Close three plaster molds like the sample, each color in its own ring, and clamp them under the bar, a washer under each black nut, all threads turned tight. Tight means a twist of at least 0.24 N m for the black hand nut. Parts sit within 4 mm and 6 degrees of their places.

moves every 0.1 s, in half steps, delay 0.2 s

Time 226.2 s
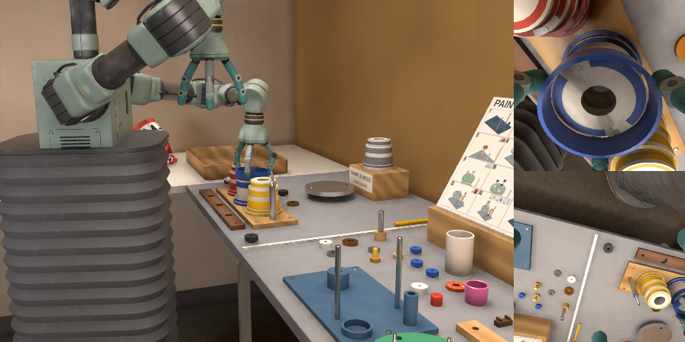C512 R475523561500600500497500600142t500418647i571541647m429541647e466484494 L496587666494600500596506529099t500558647i550472647m451473646e458531723

L496504498503500490500
L496506498503500490500
L496508500504500493500
Lm519509499
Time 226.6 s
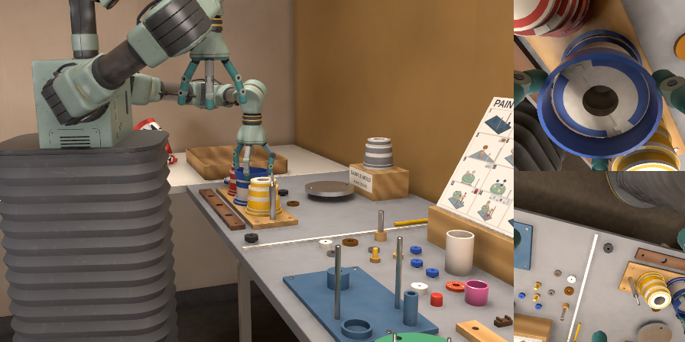C512 R475523561500600500497500600142t500418647i571541647m429541647e466483494 L496588666497600500596502529099t500558647i550472647m451473646e457532723

hold
L498506499
hold
hold
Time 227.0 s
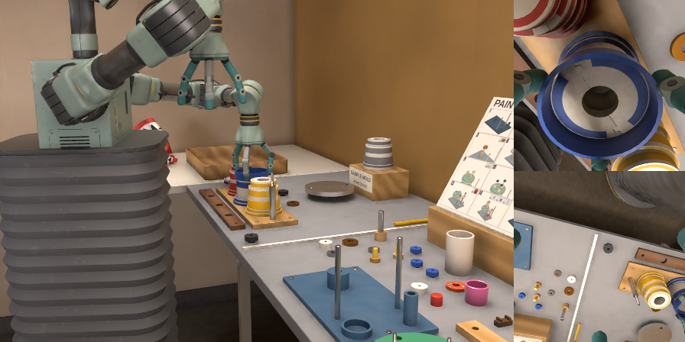C512 R475523561500600500497500600142t500418647i571541647m429541647e466484494 L495588666501600501596499529099t500558647i550472647m451472646e456532724

hold
L497492501
L497478501i479509499
L497468501
L498464499
L496470498
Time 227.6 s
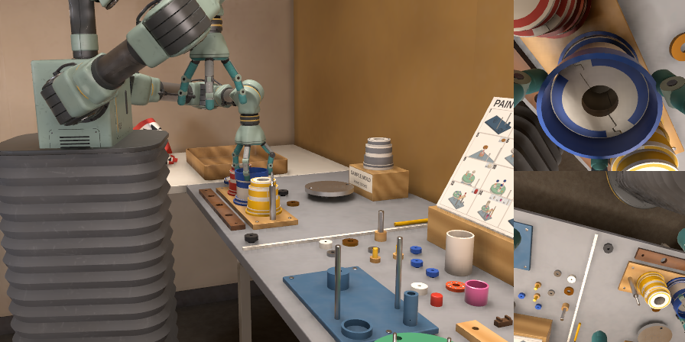C512 R475523561500600500497500600142t500418647i571541647m429541647e466484494 L496587666501600501596499529099t500558647i550472647m451472646e456532724

hold
hold
hold
hold
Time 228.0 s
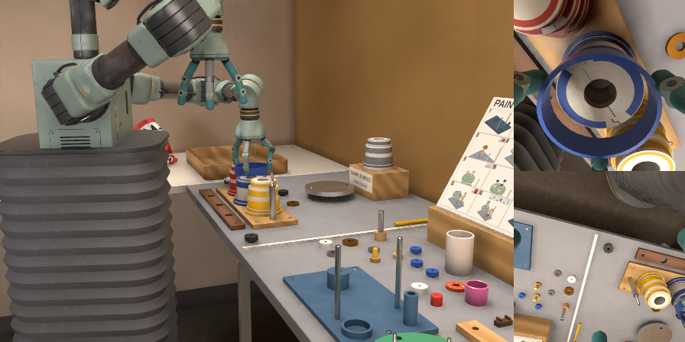C512 R475523561500600500497500600142t500418647i571541647m429541647e466483494 L495583666500600502596499529099t500558647i550471647m451472646e457529723

L498494499500500496500
L499490497502500492500
L499488497
L499490497501500494500
L498494499
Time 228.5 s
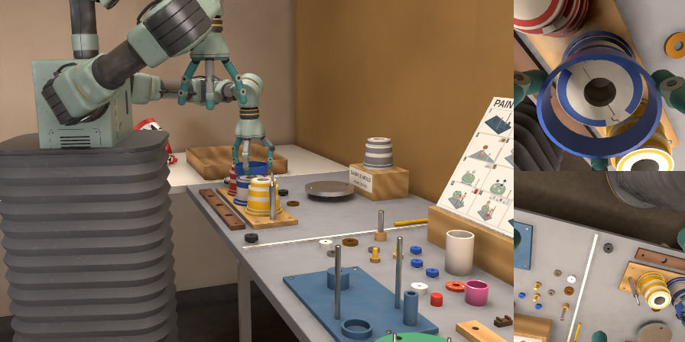C512 R475523561500600500497500600142t500418647i571541647m429541647e466484494 L495583666502600502596498529099t500558647i550471647m451472646e457529724

hold
hold
L494508499501500498500
L492516498504500497500
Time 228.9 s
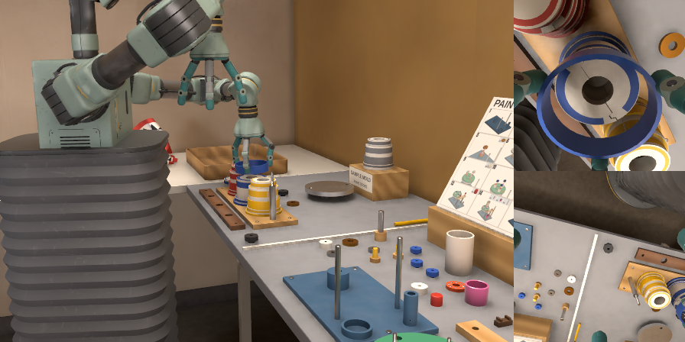C512 R475523561500600500497500600142t500418647i571541647m429541647e466484494 L496582665504600503596495529099t500558647i550471647m451472646e457528724

L489524499505500496500
L492524498504500493500
L494520499
L498514499
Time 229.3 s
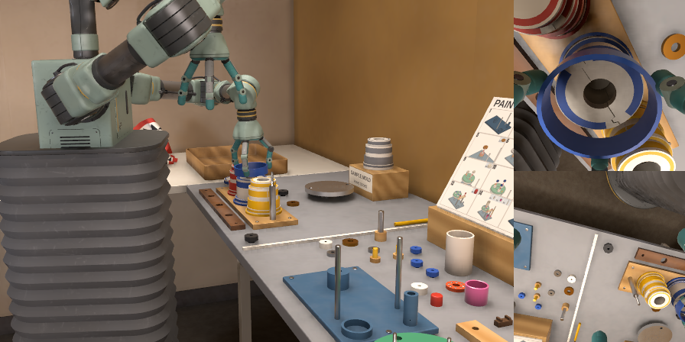C512 R475523561500600500497500600142t500418647i571541647m429541647e466484494 L495584665505600504595494529099t500558647i550471647m451472646e457529724

L502510501
L504504502
L504502502
L502502501499500502500
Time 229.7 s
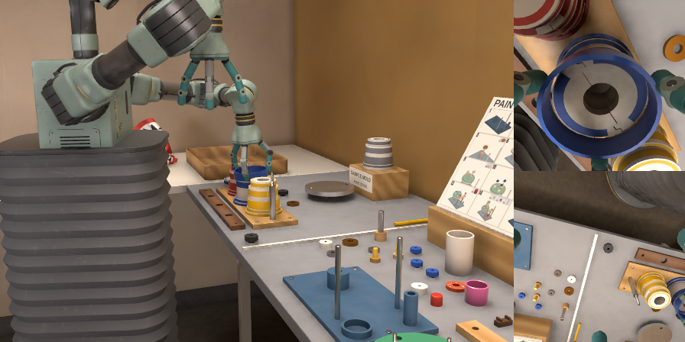C512 R475523561500600500497500600142t500418647i571541647m429541647e466484494 L495587665507600505595492529099t500558647i550471647m451472646e456531724

L502502501499500506500
L502504501497500510500
L500504500497500510500
L500504500498500508500i480511498m520510498
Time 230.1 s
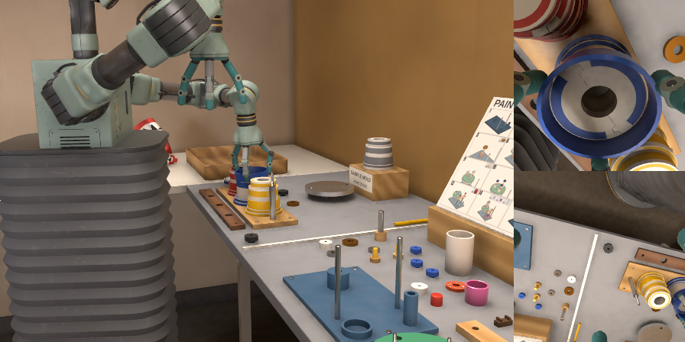C512 R475523561500600500497500600142t500418647i571541647m429541647e466484494 L496588666506600504595493529099t500558647i550471647m451472646e456532724

L498504499
hold
hold
hold
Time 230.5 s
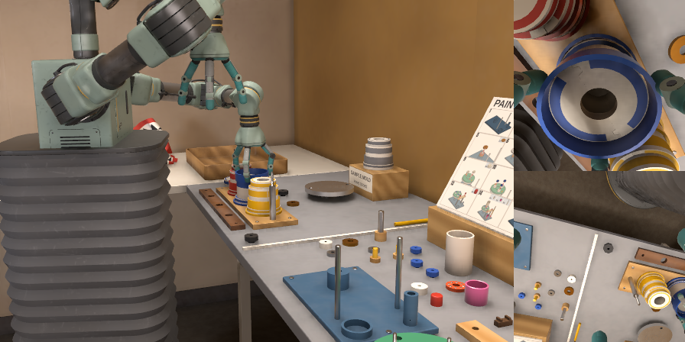C512 R475523561500600500497500600142t500418647i571541647m429541647e466484494 L496589666502600503596497529099t500558647i550471647m451472646e457532723

hold
hold
hold
L497496496
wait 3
L498506499499500502500
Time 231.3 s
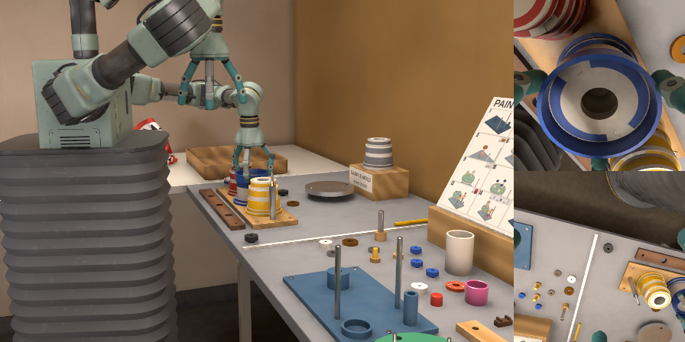C512 R475523561500600500497500600142t500418647i571541647m429541647e466484494 L496589665502600503596498529099t500558647i550471647m451472646e457532723

L498516499
L498530499
L498540499
L498546499
L498548499
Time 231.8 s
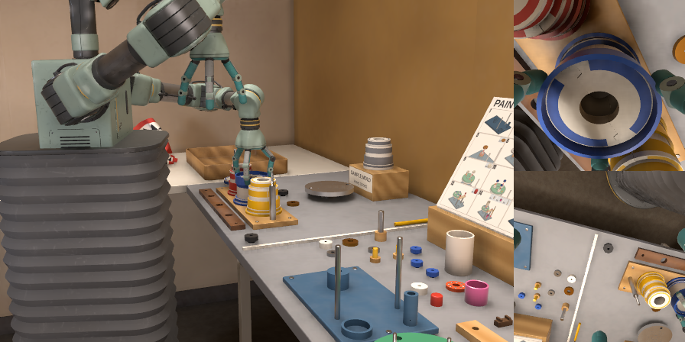C512 R475523561500600500497500600142t500418647i571541647m429541647e466484494 L496592665501600503596498529099t500558647i550471647m451472646e457533723

L497544501
L497536501
L497526501
L498518499
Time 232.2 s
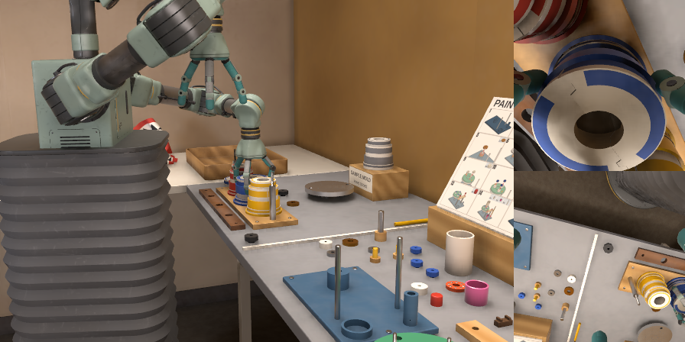C512 R475523561500600500497500600142t500418647i571541647m429541647e466484494 L496599665501600503596499529099t500558647i550471647m451472646e456537722

L498510499
hold
hold
hold
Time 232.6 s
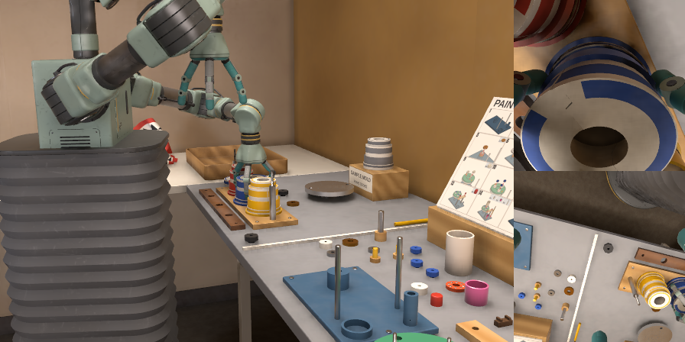C512 R475523561500600500497500600142t500418647i571541647m429541647e466484494 L496602665501600503596499529099t500558647i550471647m451472646e456539722

hold
Lt500493500i490505500m510505500
L498496499t500499500i500500501m500500501
Lt500502500i501499500m499499500
Lt500503500i502499500m498499500
L498494499t500504500i503499500m497498500
L498492499t500507500i506496500m493496500
L498486499t500507500m493496500
L497476501t500504500
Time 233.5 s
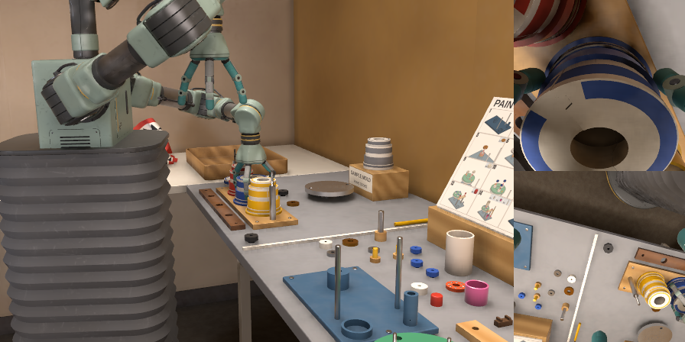C512 R475523561500600500497500600142t500418647i571541647m429541647e466484494 L496602665501600503596499529105t500561647i553470647m448470647e456539722

L497458501
L497438501
L498422499497500501500
L496416498495500502500
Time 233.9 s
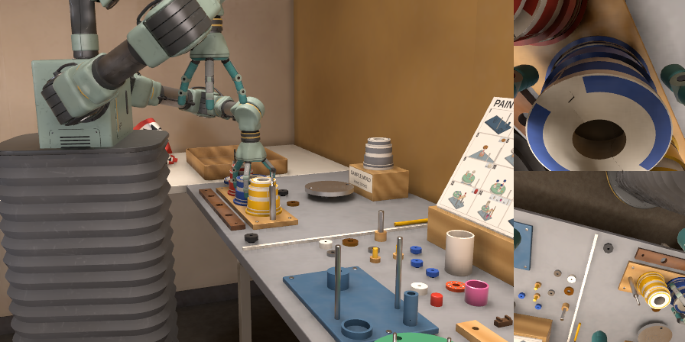C512 R475523561500600500497500600142t500418647i571541647m429541647e466484494 L496600666501600503596498529118t500567647i558466647m442467647e456538722

L498426499
L498442499
hold
L498480499
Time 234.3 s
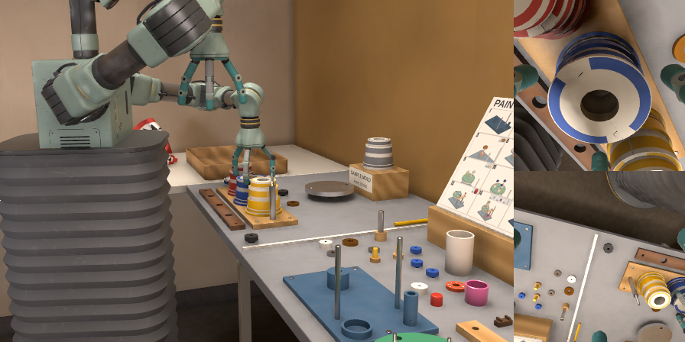C512 R475523561500600500497500600142t500418647i571541647m429541647e466484494 L496588665501600501596499529118t500567647i558466647m442467647e456532724

hold
hold
hold
hold
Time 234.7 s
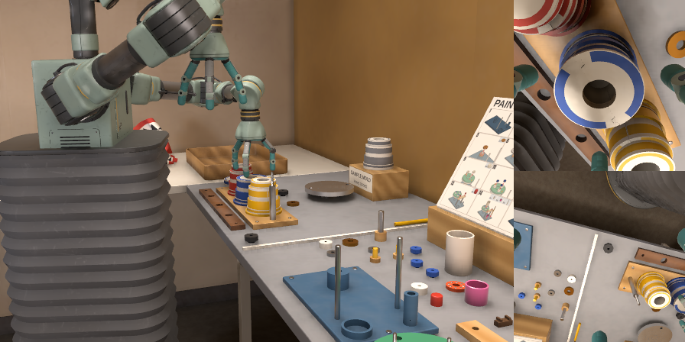C512 R475523561500600500497500600142t500418647i571541647m429541647e466484494 L496584665500600500596500529118t500567647i558466647m442467647e457530724

L496486503t500494500i493504500m507504500
L497472505i491505500m509505500
L495460513500496500500i496502500m504502500
L491452525500492500500i497502500m504502500
L486452547500484500500
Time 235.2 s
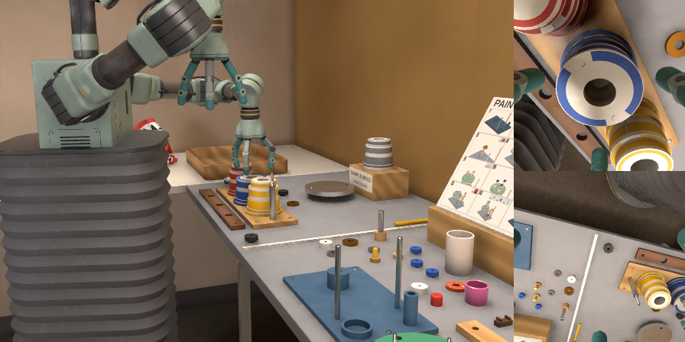C512 R475523561500600500497500600142t500418647i571541647m429541647e466484494 L496582666500600500596500529105t500562647i551470647m448470647e457529724

L481452574500474500500t500498500
L475464607500464500500t500496500i499501500
L470478633500454500500t500499500i499501500m501501500
L465494651500448500500t500496500i493504500m507504500
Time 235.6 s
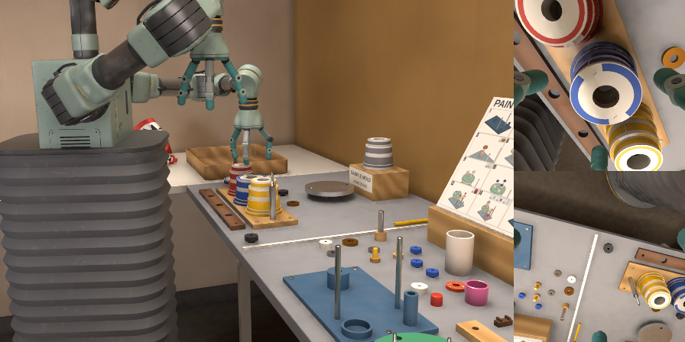C512 R475523561500600500497500600142t500418647i571541647m429541647e466484494 L494576673500600500593500537101t500560647i550471647m450471647e453525727

L462508661500444500500t500498500i499500500m500500499
L462518665500442500500i501499500m498499500
L461526667500442500500
L462532665500444500500
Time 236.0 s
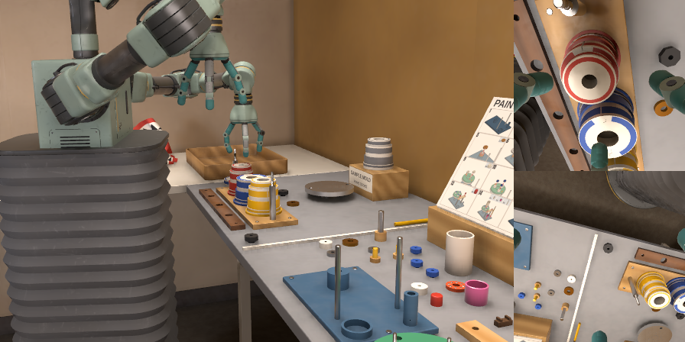C512 R475523561500600500497500600142t500418647i571541647m429541647e466484494 L490575695500600500580500560094t500557647i547473647m453473646e437523738

L463540659502446501500
L465554647502450501500
L469568631502454501500
L473578606503462499500
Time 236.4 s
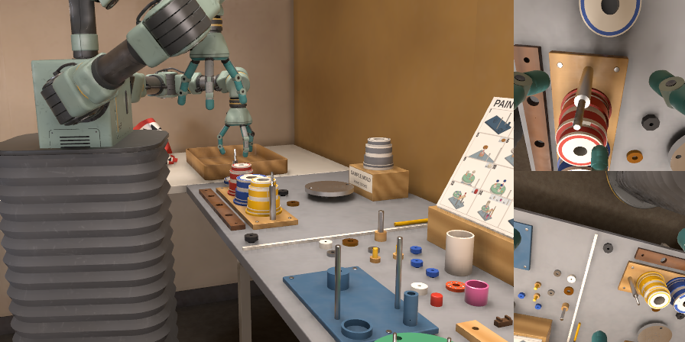C512 R475523561500600500497500600142t500418647i571541647m429541647e466484494 L485580719500600499560501580098t500557647i549472647m451472647e420523744

L479582582501472498500
L484576555501482498500
L489568533501488498500
L493554517
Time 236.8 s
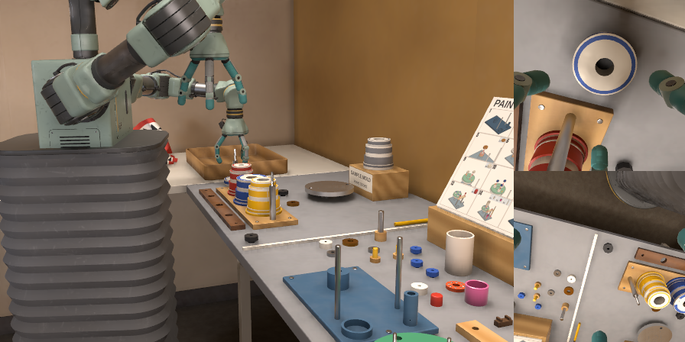C512 R475523561500600500497500600142t500418647i571541647m429541647e466484494 L481592735500600499543501590098t500557647i549471647m451472647e412524746

L496542507
L497526501
hold
hold
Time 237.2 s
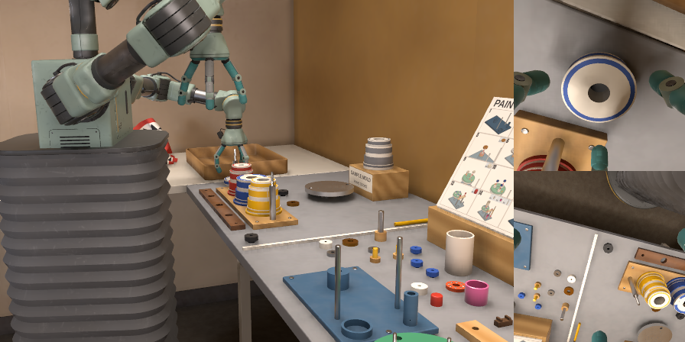C512 R475523561500600500497500600142t500418647i571541647m429541647e466484494 L480601739500600500540500592098t500557647i549471647m451472647e411525746

hold
hold
L498502499
L499508497
L499520497
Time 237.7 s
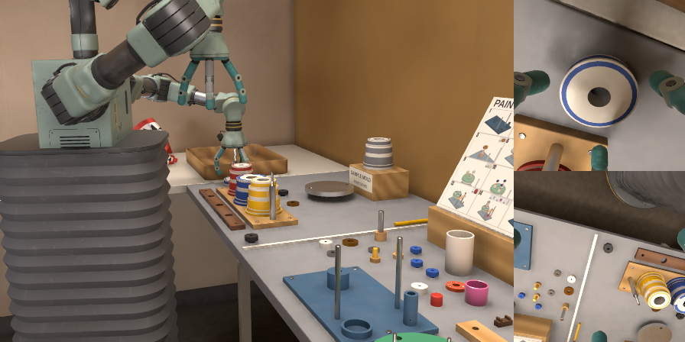C512 R475523561500600500497500600142t500418647i571541647m429541647e466484494 L480602739500600500540500592098t500557647i549471647m451472647e412526746

L499530497
L499534497
L498532499
L498524499
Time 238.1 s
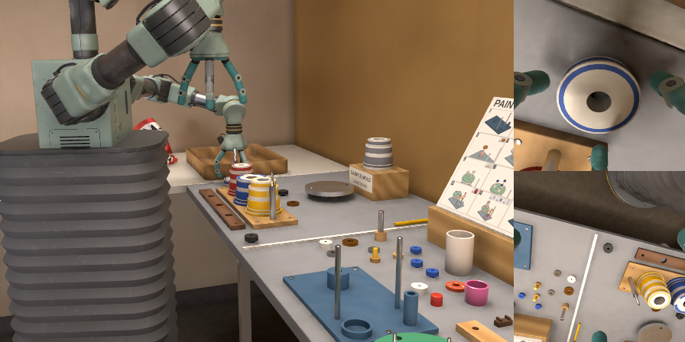C512 R475523561500600500497500600142t500418647i571541647m429541647e466484494 L480605739500600500540500592098t500557647i549471647m451472647e412527745

L498518499
hold
hold
hold
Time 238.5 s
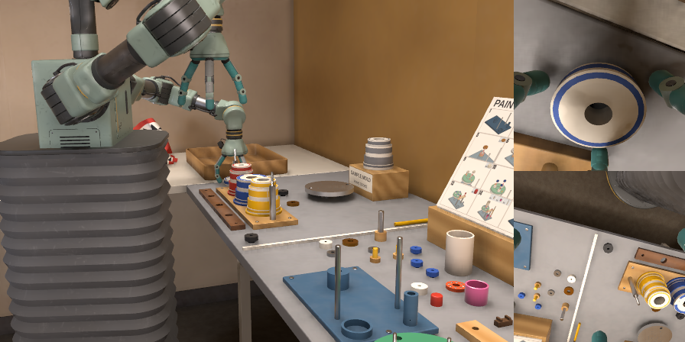C512 R475523561500600500497500600142t500418647i571541647m429541647e466484494 L480610739500600500540500592098t500557647i549471647m451472647e413528745

hold
Lt500496500i497502500m503502500
Lt500495500i496503500m504502500
Lm504502500
Li496502500m504502500
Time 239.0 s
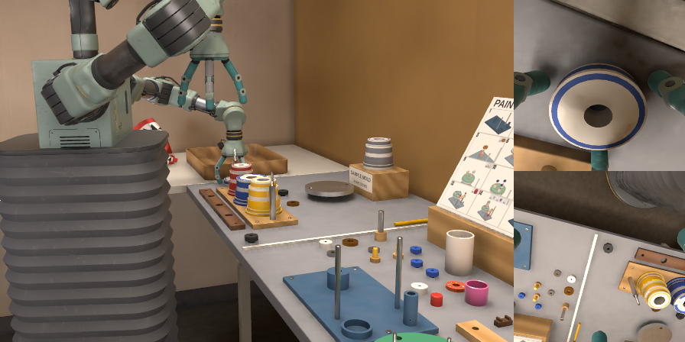C512 R475523561500600500497500600142t500418647i571541647m429541647e466484494 L480610739500600500540500592095t500555647i548472647m452472647e413529745

Lt500499500i496502500m504502500
Lt500498500i496502500m504502500
Lt500496500i496502500m504502500
Lt500496500i500500499m504503500
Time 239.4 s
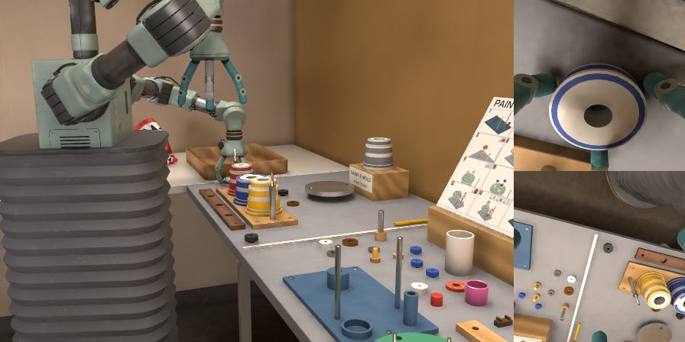C512 R475523561500600500497500600142t500418647i571541647m429541647e466484494 L480610739500600500540500592085t500552647i543475647m457475647e413529745

Lt500495500i501500500m500500499
Lt500495500
Lt500497500i495503500m505503500
Lt500493499i487507499m512507499
Lt500488497i480511496m518510497
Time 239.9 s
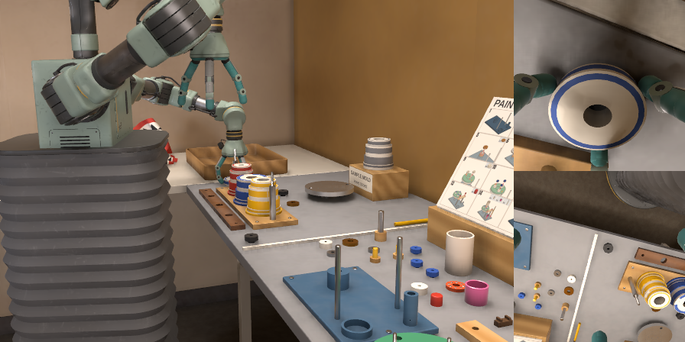C512 R475523561500600500497500600142t500418647i571541647m429541647e466484494 L480610739500600500540500592082t500547647i544475647m458475646e413529745

Lt500487497i480511496m518510496
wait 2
L497486496t500488498
L497472496
L497448496
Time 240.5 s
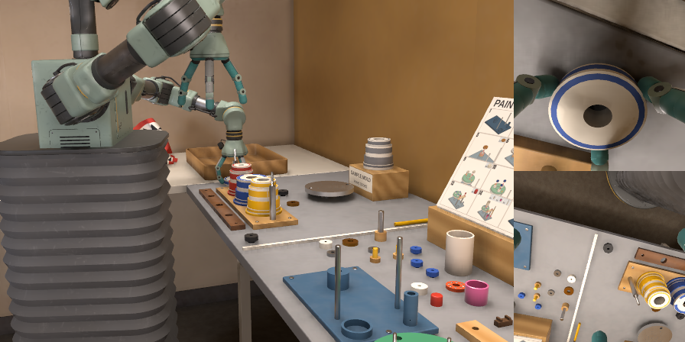C512 R475523561500600500497500600142t500418647i571541647m429541647e466484494 L480610739500600500540500592077t500546646i542476647m460477646e413529745

L498424499
L499396497
L497374496
L498354490500502500500
